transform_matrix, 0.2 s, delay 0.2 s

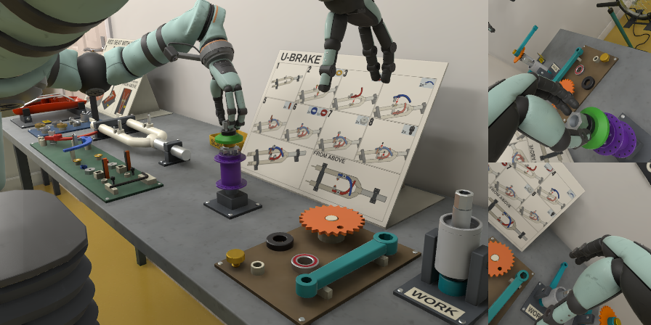R 451 -350 1112, 0 0 -100, 100 0 0, 81, tips 13 -10 103, 18 89 104, 3 90 105. L 486 -28 994, 0 0 -100, 11 99 0, 29, tips 13 -18 104, 20 -60 105, 5 -61 105. Base. Camera 8 -720 1203, 56 76 -33, 80 -60 -4
right matrix: 0.000 1.000 -0.003 0.451 1.000 0.000 0.000 -0.350 0.000 -0.003 -1.000 1.112; gripper: 0.081; thumb: 0.013 -0.010 0.103; index: 0.018 0.089 0.104; middle: 0.003 0.090 0.105
left matrix: -0.994 0.112 -0.001 0.486 0.112 0.994 -0.005 -0.028 0.001 -0.005 -1.000 0.994; gripper: 0.029; thumb: 0.013 -0.018 0.104; index: 0.020 -0.060 0.105; middle: 0.005 -0.061 0.105
base: 0.000 0.000 0.000

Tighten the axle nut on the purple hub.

right matrix: 0.000 1.000 -0.003 0.450 1.000 0.000 0.001 -0.350 0.001 -0.003 -1.000 1.112
left matrix: -1.000 0.006 -0.001 0.487 0.006 1.000 -0.001 -0.036 0.001 -0.001 -1.000 0.994; gripper: 0.030
